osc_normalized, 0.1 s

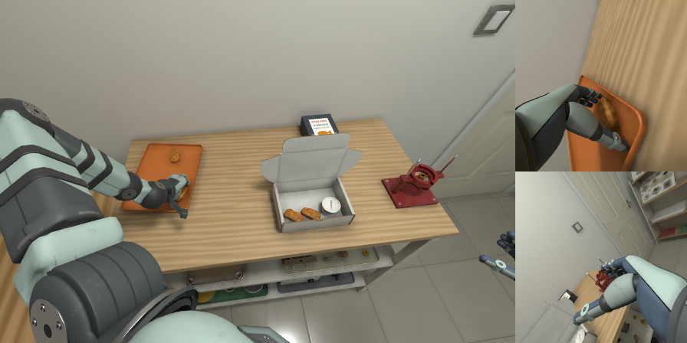R 477 -231 285, 46 88 -9, 87 -47 -16, 81, tips 13 -10 103, 18 89 104, 3 90 105, -11 90 102. L 350 498 19, -1 24 -97, -97 -25 -6, 81, tips 12 9 104, 18 -87 105, 3 -88 105, -11 -88 102. Base. Head 32 52. Camera 116 41 703, 52 33 -78, 54 -84 0

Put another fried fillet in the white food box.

[0.000, 0.000, 0.000, 0.000, 0.000, 0.000, -1.00, 0.000, 0.000, 0.000, 0.000, 0.000, 0.000, 0.000, 0.000, 0.000, 0.000, 0.000, 0.000, 0.000, 0.000, 0.000, 0.000, 0.000, 0.000, -1.00, 0.000, -0.019, 0.003, 0.000, 0.019, 0.003, 0.000, 0.013, 0.000, 0.000, 0.009, 0.000, 0.000, 0.000, 0.000, 0.000, 0.000]
